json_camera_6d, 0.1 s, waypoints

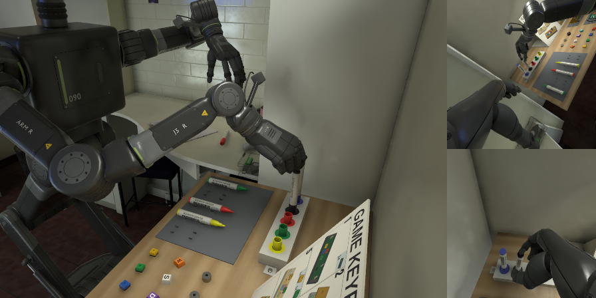R 151 34 731, 30 60 74, 80 27 -54, 20, tips 15 21 124, 16 69 125, 6 44 74, -10 40 66, -21 39 59. L -8 -199 947, -1 90 44, -60 -35 71, 96, tips 15 12 123, 21 -106 124, 4 -106 125, -13 -107 122, -28 -104 102. Base. Camera 513, 1 -89 -45
{"right": {"position": [0.151, 0.034, 0.731], "rotation": [0.523, -0.752, 0.401, 0.798, 0.266, -0.542], "gripper": 0.020, "thumb": [0.015, 0.021, 0.124], "index": [0.016, 0.069, 0.125], "middle": [0.006, 0.044, 0.074], "ring": [-0.010, 0.040, 0.066], "little": [-0.021, 0.039, 0.059]}, "left": {"position": [-0.008, -0.199, 0.947], "rotation": [-0.797, 0.263, -0.544, -0.604, -0.355, 0.713], "gripper": 0.096, "thumb": [0.015, 0.012, 0.123], "index": [0.021, -0.106, 0.124], "middle": [0.004, -0.106, 0.125], "ring": [-0.013, -0.107, 0.122], "little": [-0.028, -0.104, 0.102]}, "base": [0.000, 0.000, 0.000]}

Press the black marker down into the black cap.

{"right": {"position": [0.149, 0.046, 0.738], "rotation": [0.538, -0.742, 0.399, 0.796, 0.292, -0.530], "gripper": 0.022, "thumb": [0.014, 0.021, 0.124], "index": [0.013, 0.075, 0.126], "middle": [0.006, 0.044, 0.074], "ring": [-0.010, 0.040, 0.065], "little": [-0.021, 0.039, 0.059]}, "left": {"position": [-0.007, -0.199, 0.947], "rotation": [-0.797, 0.263, -0.544, -0.604, -0.356, 0.713], "gripper": 0.096, "thumb": [0.015, 0.012, 0.123], "index": [0.021, -0.106, 0.124], "middle": [0.004, -0.106, 0.125], "ring": [-0.013, -0.107, 0.122], "little": [-0.028, -0.104, 0.102]}, "base": [0.000, 0.000, 0.000]}
